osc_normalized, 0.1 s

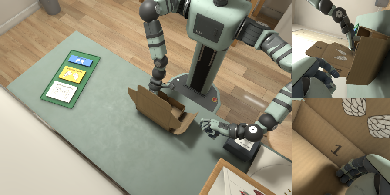R 546 -43 865, 8 20 -98, 99 -8 7, 35, tips 15 19 104, 18 68 105, 3 65 105, -11 68 102. L 556 242 974, 42 -41 -81, 7 91 -42, 31, tips 13 -9 91, 13 -69 91, 6 -36 63, -9 -34 56. Base. Camera 952 234 1878, -38 -30 -88, -58 82 -3

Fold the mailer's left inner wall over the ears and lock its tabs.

[0.000, 0.000, 0.000, 0.000, 0.000, 0.000, -0.29, -0.005, -0.009, 0.001, 0.000, 0.000, 0.000, 0.000, 0.000, 0.000, 0.000, 0.000, 0.000, 0.000, 0.000, 0.000, 0.000, 0.000, 0.000, 0.24, 0.000, 0.000, 0.000, 0.000, 0.000, 0.000, 0.000, 0.000, 0.000, 0.000, 0.000, 0.000, 0.000, 0.000, 0.000]
